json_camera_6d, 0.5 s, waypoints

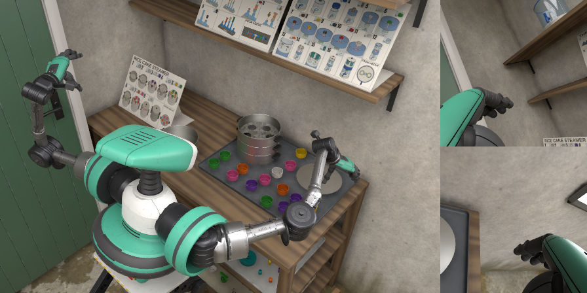R 458 124 1546, 0 78 62, 97 -16 19, 96, tips 15 -11 123, 21 105 124, 4 105 125, -13 106 122, -28 102 104. L -489 -259 1387, 27 2 96, 5 100 -4, 96, tips 15 12 123, 21 -106 124, 4 -106 125, -13 -107 122, -28 -104 102. Base. Camera 2052, 0 -78 -63
{"right": {"position": [0.458, 0.124, 1.546], "rotation": [-0.247, -0.602, 0.759, 0.969, -0.156, 0.192], "gripper": 0.096, "thumb": [0.015, -0.011, 0.123], "index": [0.021, 0.105, 0.124], "middle": [0.004, 0.105, 0.125], "ring": [-0.013, 0.106, 0.122], "little": [-0.028, 0.102, 0.104]}, "left": {"position": [-0.489, -0.259, 1.387], "rotation": [0.962, -0.057, -0.267, 0.048, 0.998, -0.038], "gripper": 0.096, "thumb": [0.015, 0.012, 0.123], "index": [0.021, -0.106, 0.124], "middle": [0.004, -0.106, 0.125], "ring": [-0.013, -0.107, 0.122], "little": [-0.028, -0.104, 0.102]}, "base": [0.000, 0.000, 0.000]}

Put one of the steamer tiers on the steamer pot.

{"right": {"position": [0.459, 0.124, 1.546], "rotation": [-0.248, -0.602, 0.759, 0.969, -0.157, 0.192], "gripper": 0.096, "thumb": [0.015, -0.012, 0.124], "index": [0.021, 0.105, 0.125], "middle": [0.004, 0.104, 0.125], "ring": [-0.013, 0.106, 0.122], "little": [-0.028, 0.104, 0.103]}, "left": {"position": [-0.489, -0.259, 1.386], "rotation": [0.962, -0.056, -0.267, 0.048, 0.998, -0.038], "gripper": 0.096, "thumb": [0.015, 0.012, 0.123], "index": [0.021, -0.106, 0.124], "middle": [0.004, -0.106, 0.125], "ring": [-0.013, -0.107, 0.122], "little": [-0.028, -0.104, 0.102]}, "base": [0.010, 0.055, 0.043]}
